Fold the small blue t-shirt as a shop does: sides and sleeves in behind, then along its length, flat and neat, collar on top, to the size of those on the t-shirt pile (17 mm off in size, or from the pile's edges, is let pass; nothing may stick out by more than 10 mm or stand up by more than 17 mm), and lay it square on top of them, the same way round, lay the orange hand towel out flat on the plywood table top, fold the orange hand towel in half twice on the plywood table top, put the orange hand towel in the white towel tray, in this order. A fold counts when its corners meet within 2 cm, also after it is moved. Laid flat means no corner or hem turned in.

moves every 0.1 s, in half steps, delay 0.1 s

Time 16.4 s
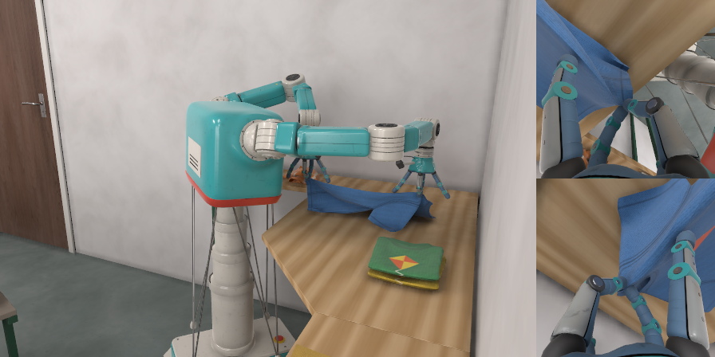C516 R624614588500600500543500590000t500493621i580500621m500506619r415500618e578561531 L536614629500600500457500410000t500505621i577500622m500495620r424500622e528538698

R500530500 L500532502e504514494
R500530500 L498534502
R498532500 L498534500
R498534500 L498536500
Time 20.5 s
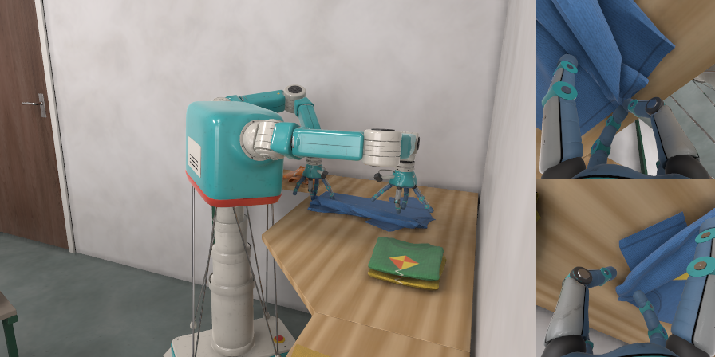C516 R607623581501600500557500582035t500476623i596500609m500524623r407500612e572560518 L544635644500600499457499410000t500505621i577500622m500495620r424500622e528550708

Rr498500498 L500500502
hold
Rr496500496
R498496500500502500500 Lt500480484m500528476
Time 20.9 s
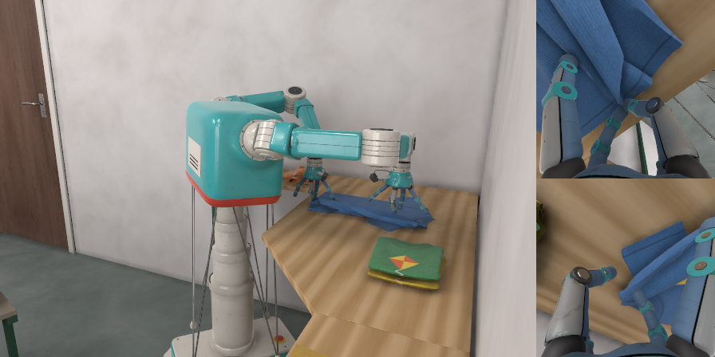C516 R604623580500600500558500581035t500476623i596500609m500524623r408500613e571560516 L544637645500600499457499410000t500505621i577500622m500495620r424500622e528551709

R496498500500506500500 Lt500487490i505500497m500520485r495500497
R494500502500510500500 Lt500502498i513500492m500501497r486500492
R492504504500514500500 Lt500513502i514500491m500487503r485500491
R490506503500520500500 Lt500515503i512500492m500483504
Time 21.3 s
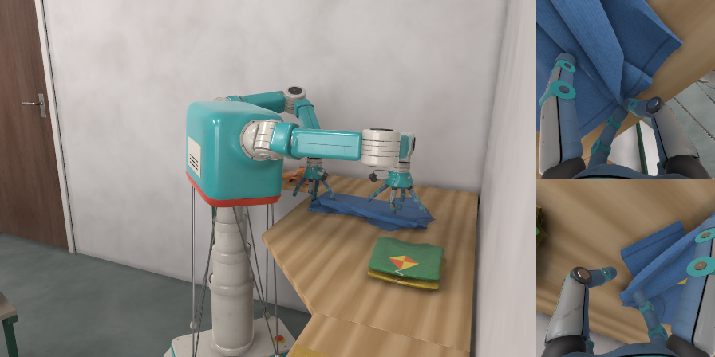C516 R604623580500600500561500579035t500476623i596500609m500524623r408500612e571560516 L544637645500600499457499410000t500506620i581500619m500496619r420500620e528551709

R490506503500522500500 Li510500492r490500492
R490506503500520500500 Lt500505501m500492502
R490508503500518500500
R492508502500516500500 L498496500t500501500m500498500
